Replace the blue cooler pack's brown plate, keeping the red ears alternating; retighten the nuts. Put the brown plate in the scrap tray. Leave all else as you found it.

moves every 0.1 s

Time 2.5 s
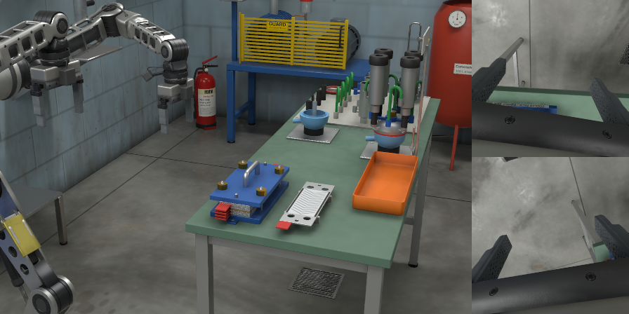C522 R397621608500600500549500587110e361583548 L458650679500600500549500587110e408583730

hold
hold
L500500501500501500500
L499500503500502500500
L498499506500502500500
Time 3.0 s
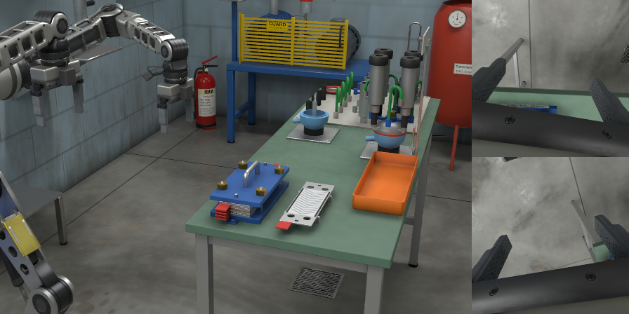C522 R397621608500600500549500587110e361583548 L457650680500600500551500586110e407584731

L498499507500504500500e495500505
L498499509499505500500e494499506
L496499510499506500500e493501508
L495500511499508500500e492504509
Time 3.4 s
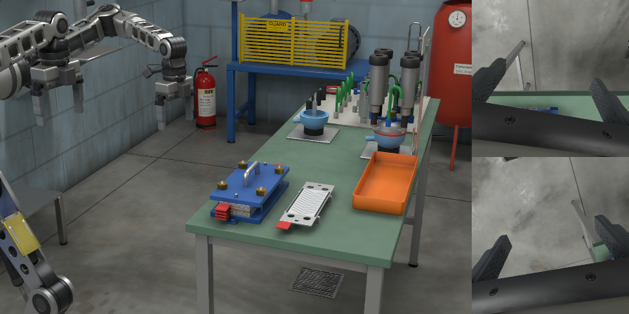C522 R397621608500600500549500587110e361583548 L456650684500600499558501581110e404584734

L494501511499509501500e492505509
L493501511499510501500e492507510
L492502511498511501500e491508511
L492503509498513501500e491509511
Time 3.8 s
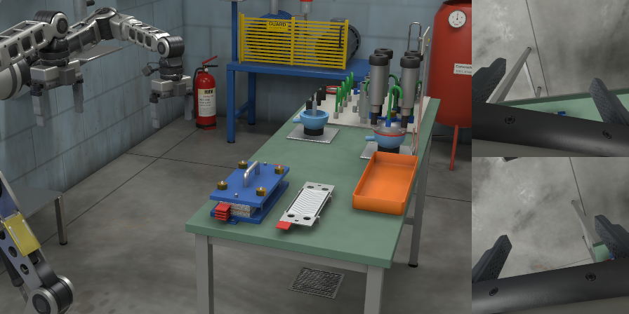C522 R397621608500600500549500587110e361583548 L452650689498600496571504571110e400587739

L490505507497514501500e492509509
L489506505497516501500e492511509
L488507502496518501500e493516509
L488508498495519501500
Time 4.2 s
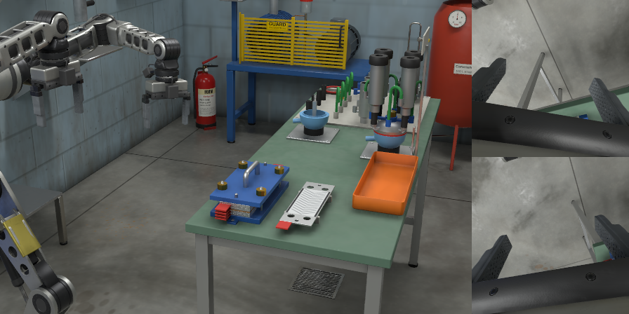C522 R397621608500600500549500587110e361583548 L448653691496600492584508553110e396593743

L487508495495521501500e496517506
L487508491495523501500e498519505
L487508487494524500500e500520503
L487507484493526500500e502520502
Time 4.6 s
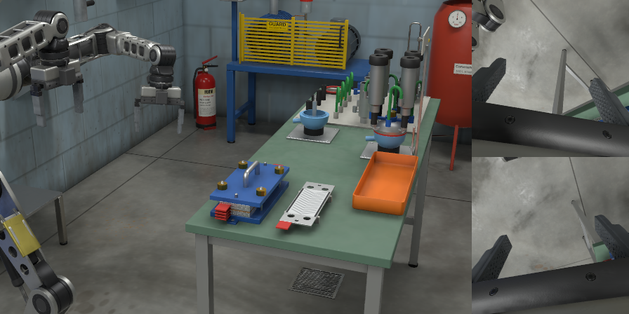C522 R397621608500600500549500587110e361583548 L442657686491598484598512515110e395601745

L487506481493527499500e506519498
L487505478494528498500e507519496
L487504477494530497500e510519494
Re500499501 L488501475494531497500e511515492
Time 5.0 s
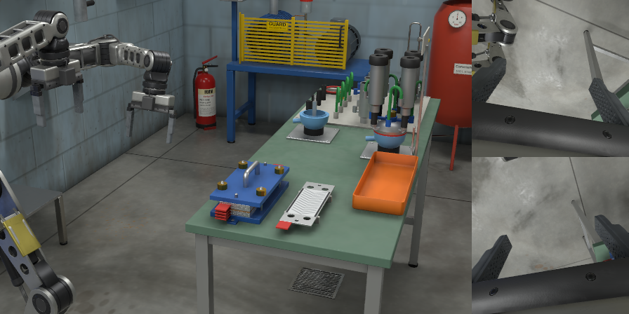C522 R397621608500600500549500587110e361583548 L436659676486597480595508470110e398610743

L488500475494531496500e512512490
L487497473495534495500e515511488
L488497475496532494500e515507487
L489496477496531494500e514504487
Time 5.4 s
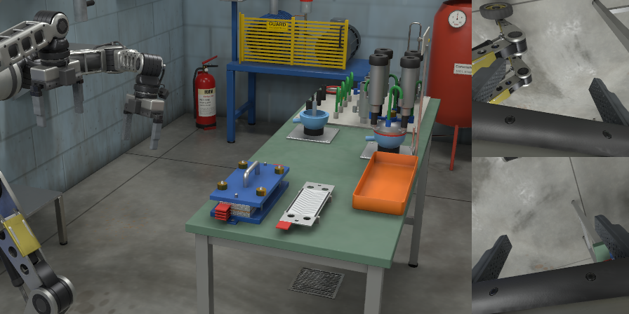C522 R397621608500600500549500587110e361583548 L431658665484597481570497428110e404614738

L489494479497530494500e515501485
L491494481498529494500e515497485
L492494483499529493500e514497485
L492493485500527493500e513495486
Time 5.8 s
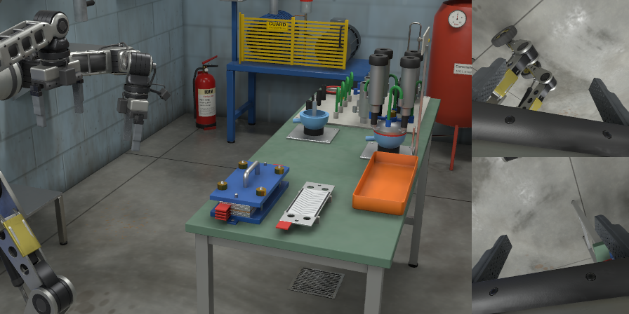C522 R397621608500600500549500587110e361583548 L427655656486598486530491405110e411614732

L492493488501525494500e512492486
L494493490501524494500e510490489
L495494492502522494500e509491489
L496494494502519494500e508491489
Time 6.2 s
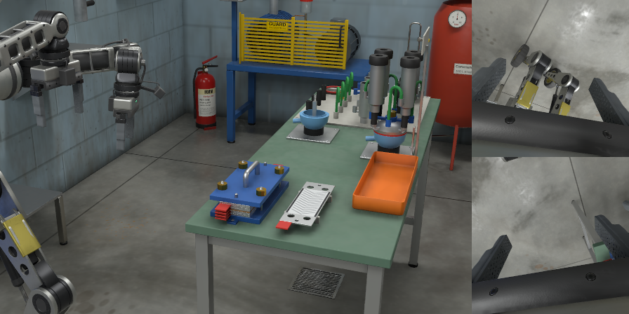C522 R397621608500600500549500587110e361583548 L425652652492599493494493400110e416610727

L497495495502517495500e507491491
L498496496503515496500e506493492
Re499499499 L498496497503513496500e505492493
L498496498502510497500e503493495
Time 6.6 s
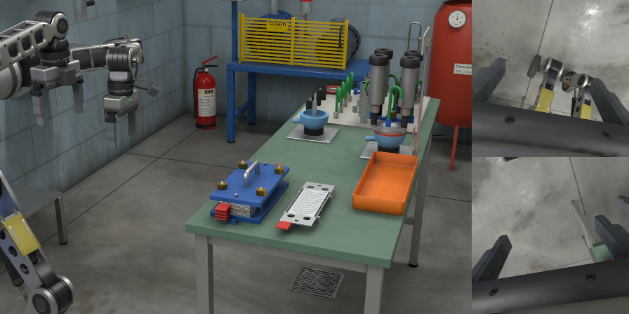C522 R397621608500600500549500587110e361582548 L424650651498600498472498404110e418606723

L499497498501508498500e502493495
L500498499501506498500
L500499500501503499500
hold
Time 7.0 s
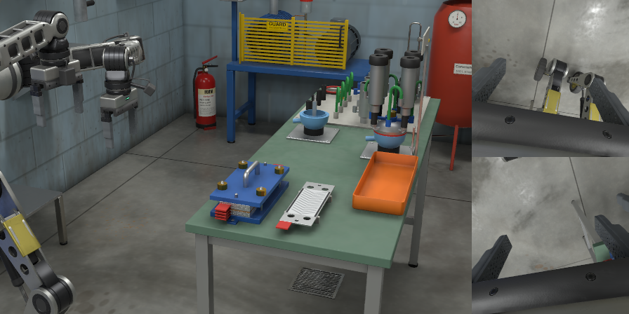C522 R397621608500600500549500587110e361582548 L423650650500600500465500406110e419604722

L500500500500500500500
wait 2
B500500501
B500500506
B500500515
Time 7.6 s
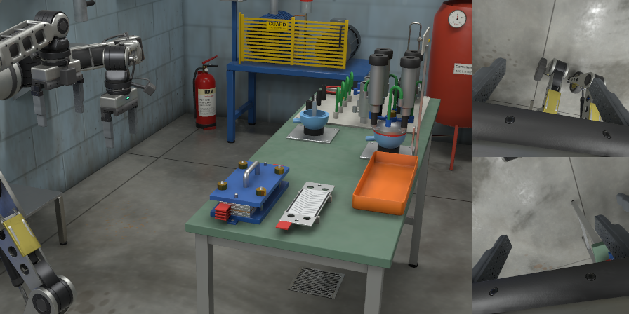C522 R398621609500600500548500588110e361582548 L423650652500600500466500406110e419604722

B500500526
B500500535
B500500543
R500500501 B500500551
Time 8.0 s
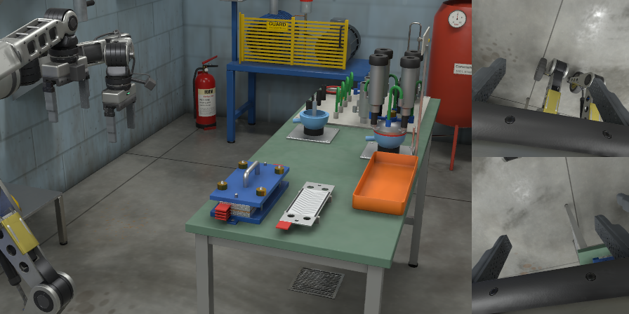C522 R400621617500600500539500592110e371582553 L422650662500600500475500403110e410604732

L499500501 B500500558
B500500564
B500500569
B500500573
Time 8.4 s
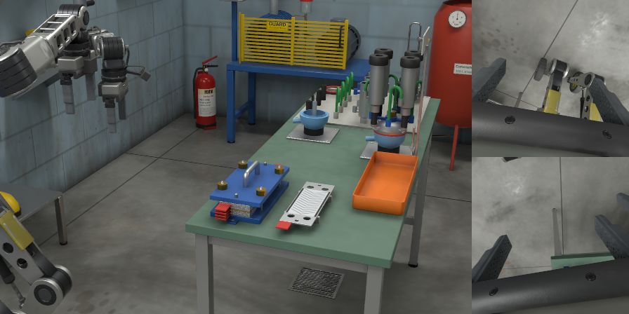C522 R403621636500600500518500598110e387582565 L414650685500600500497500400110e390604749

B500500576
B500500578
B500500579
B500500578
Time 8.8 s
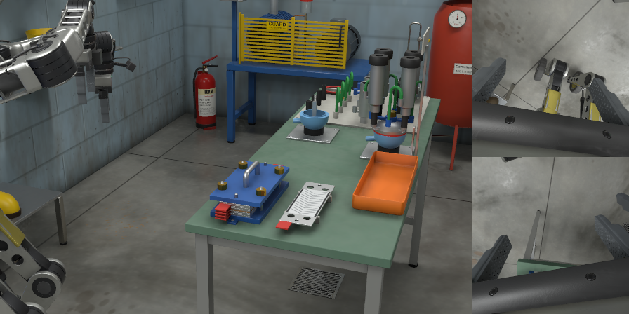C522 R402621657500600500494500600110e402582584 L400650706500600500522500402110e361604763

B500500576
B500500572
B500500568
B500500563
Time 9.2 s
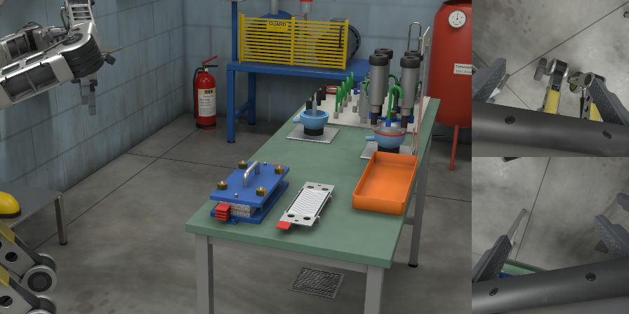C522 R396621675500600500472500596110e413582604 L383650723500600500543500409110e332604769

B500500557
B500500550
B500500541
B500500533
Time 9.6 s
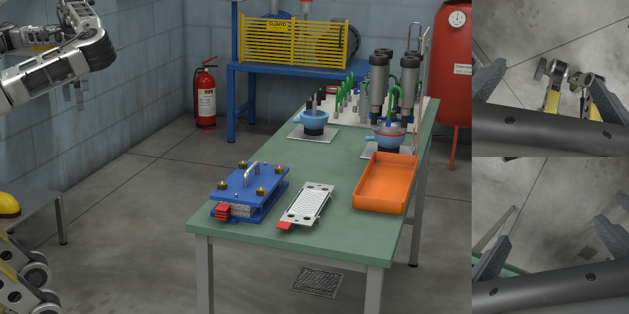C522 R390621686500600500458500591110e417582620 L371650732500600500555500417110e312604770

L501500500 B500500524
B500500514
R501500499 L501500499
B506500500
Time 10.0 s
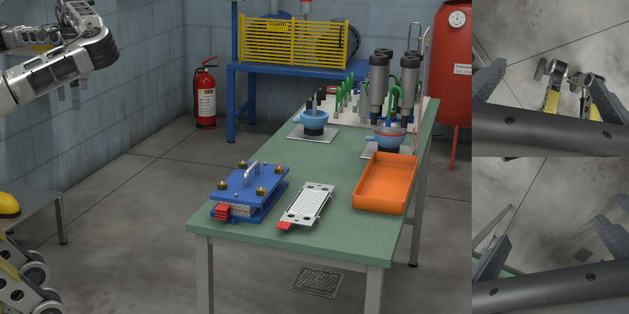C522 R389621688500600500455500589110e418582624 L368649733500600500558500419110e306604769

B515500500
B525500500
L501500501 B534500500
B542500500
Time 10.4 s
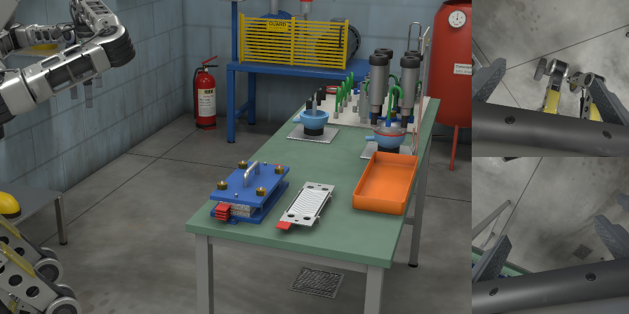C522 R399621693500600501455500589110e427582629 L379649739500600500558500419110e315604774

B549500500
B555500499
B560500499
B564500500
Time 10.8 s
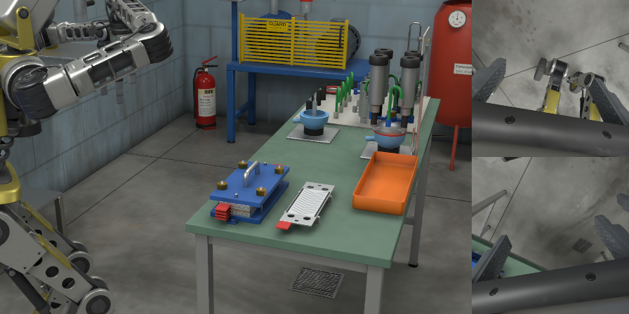C522 R422621705500600500455500589110e449582639 L401649750500600500558500419110e337604785

B566500500
B567500499
B566500499
B564500500
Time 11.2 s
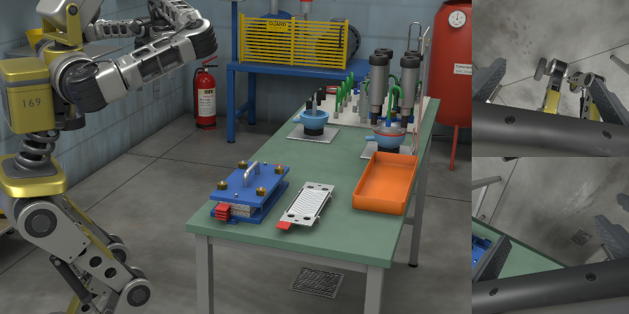C522 R449621718500600500455500589110e475582653 L428649764500600500558500418110e364604798

B561500500
B556500500
B550500499
B543500499
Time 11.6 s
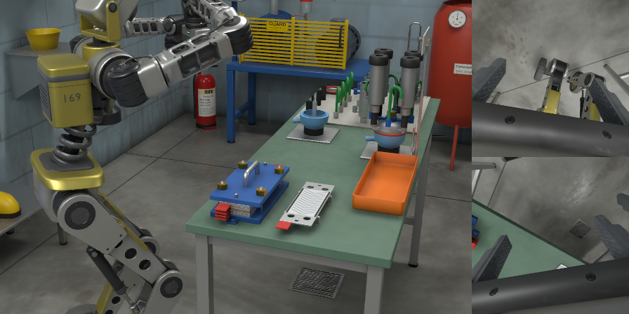C522 R471621729500600500455500589110e498582664 L450649774500600500558500418110e387604810

B535500500
B526500500
B517500500
hold
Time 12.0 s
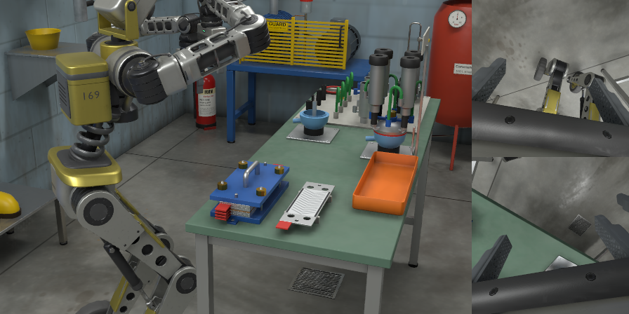C522 R480621734500600500455500589110e509582669 L460649779500600500558500418110e398604815

B502500497
B501500489
B504500480
B506500471
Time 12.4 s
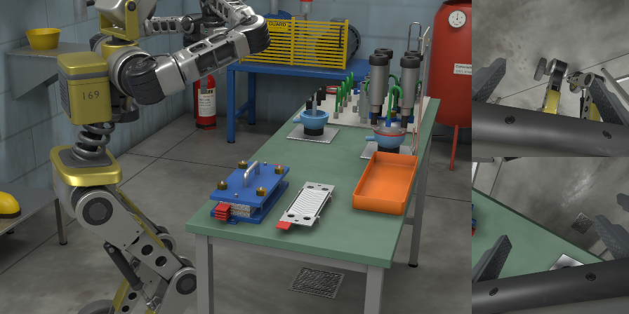C522 R483621731500600500459500591110e510582667 L464649777500600500554500416110e403604816

B508500463
L501500500 B509499456
R501500499 B510499449
L501500499 B511499442
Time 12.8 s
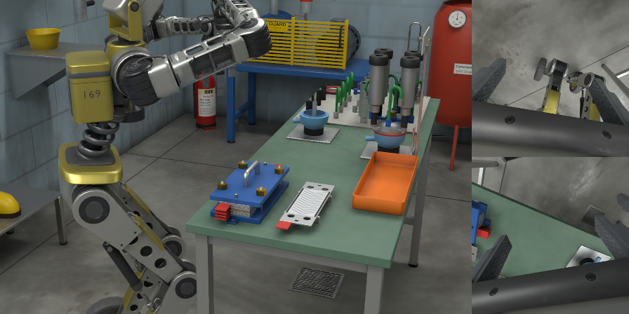C522 R493621721500600500473500596110e510582655 L481649770500600500541500409110e424604817

B512500436
L500500500500501500500 B513500431
L500500500 B514499427
B515499424
